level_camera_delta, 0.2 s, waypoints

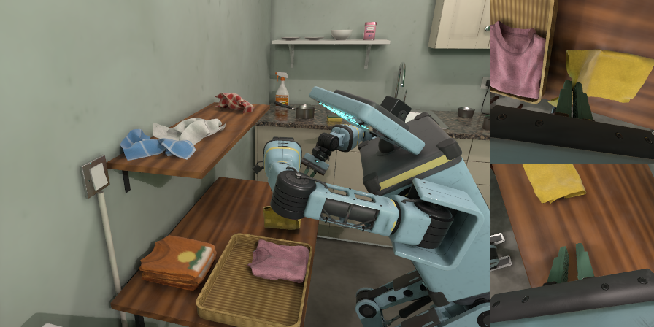R 242 613 1306, -53 77 -36, -83 -39 40, 14. L 113 570 1029, -3 99 -12, 25 13 96, 5. Base. Camera 1491, 0 37 93, 100 1 0

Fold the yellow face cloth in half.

R500500500500500500500 L495510484496500501497 B500500500
